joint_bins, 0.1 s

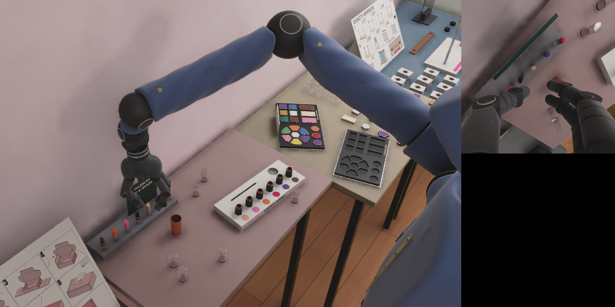R joints 111 4 -118 78 -72 31 -55, 824 86 118, -11 -2 -99, -79 -61 10, 29, tips 0 -27 177, 15 25 178, -15 25 178. Torso joints 622. Camera 105 819 1211, 39 -64 -66, -83 -56 4

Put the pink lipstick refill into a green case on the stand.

128 118 124 115 127 134 128 49 128 128 128 128 128 128 128 128 128 128
